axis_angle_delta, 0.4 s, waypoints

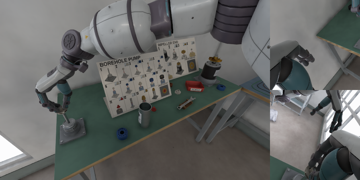R 556 329 169, -5 6 -100, -46 88 7, 7, tips 21 45 152, 34 73 154, 8 71 154. L 397 563 170, -1 0 -100, -98 -18 1, 119, tips 21 14 152, 30 -130 154, 6 -130 154. Base. Camera 252 6 493, 80 6 -60, 7 -100 0

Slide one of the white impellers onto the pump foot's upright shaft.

right position: 0.0 0.0 -4.6; gripper: 0.0; thumb: 0.1 1.0 -0.3; index: -0.1 -0.6 -0.2; middle: 0.0 -0.4 -0.1
left position: 0.0 0.0 0.0; thumb: 0.0 0.0 0.0; index: 0.0 0.0 0.0; middle: 0.0 0.0 0.0
base: 0.0 0.0 0.0
